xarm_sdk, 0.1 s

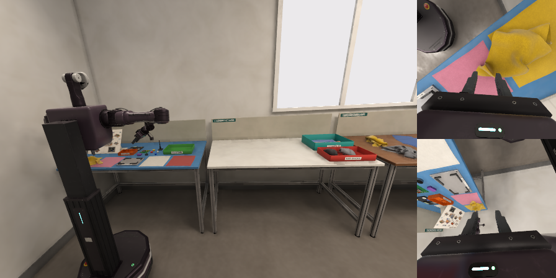R 330 -160 1118, 8 76 -64, -99 11 0, 40. L 536 432 942, 0 0 -100, 63 77 0, 40. Base. Camera -954 -913 1512, 95 10 -29, 8 -99 -6
right.set_servo_cartesian([330.0, -159.6, 1118.4, 179.9, 49.8, -96.1])
right.set_gripper_position(308)
left.set_servo_cartesian([536.3, 432.3, 942.0, 180.0, -0.3, 140.7])
left.set_gripper_position(312)
base.move(0.0, 0.0, 0.0)

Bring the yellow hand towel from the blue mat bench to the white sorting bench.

right.set_servo_cartesian([330.0, -159.7, 1118.4, 179.9, 49.9, -96.1])
left.set_servo_cartesian([536.3, 429.8, 934.2, 180.1, -0.4, 149.1])
base.move(-0.1, -0.1, 0.0)
